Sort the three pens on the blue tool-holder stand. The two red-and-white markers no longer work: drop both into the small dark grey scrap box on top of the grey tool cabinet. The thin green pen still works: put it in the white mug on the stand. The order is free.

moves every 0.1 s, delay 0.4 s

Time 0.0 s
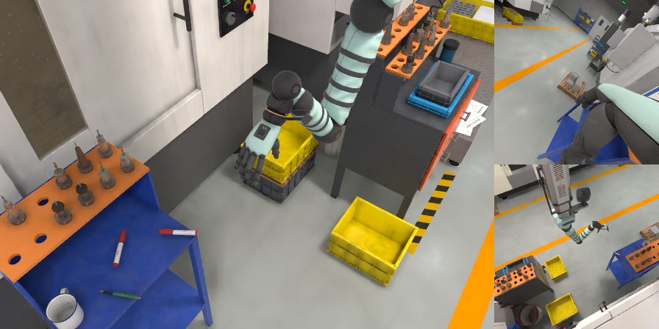C548 R513713443500600500441500420096t515488623i526605624m505606625r484606622l460602603e565727497

hold
Rm500498500
Rm500481499r501490501l500498501
Rm500456485r504458494l505476507
Rm500445462r505437467l511447495
Ri500499500m500460457r503450447l512441467
Rm500484470r501479455l507463454
Rm500496488l501491467
Ri500501500m500499494r500501493l499502485
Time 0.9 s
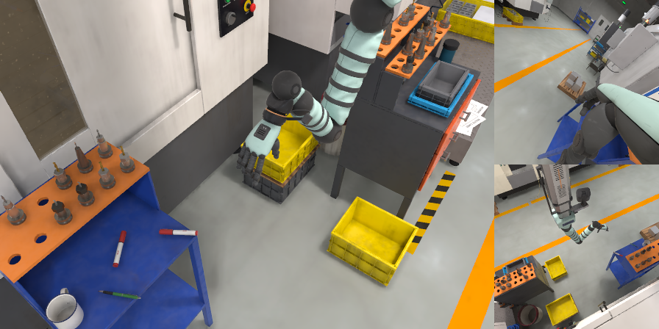C548 R513713443500600500441500420085t515488623i526605624m505571617r487575620l464586609e565727497

Rm500500495l500501494
B503499499
B512497495
Rl500500499 B523495489
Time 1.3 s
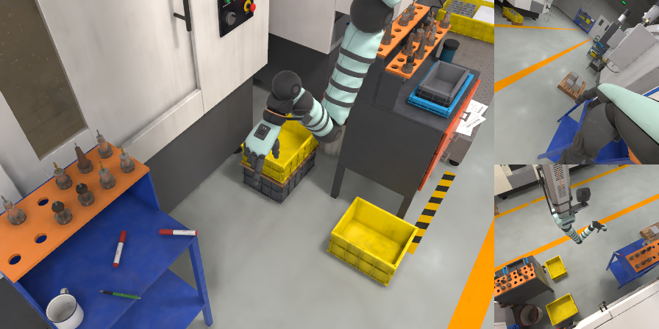C548 R513713443500600500441500420071t515488623i526604624m505543579r489540568l473537564e565727497

B534492484
B544489481
B552487477
B557486474
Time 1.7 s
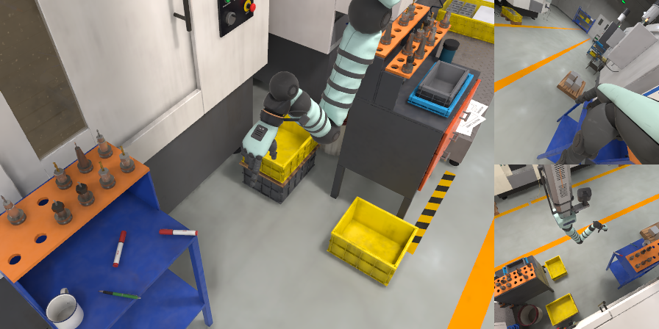C548 R510713441500600500440500420072t515488623i526605625m505544574r489540566l473538560e563727496

B560485473
B561485473
B560485473
B556486474
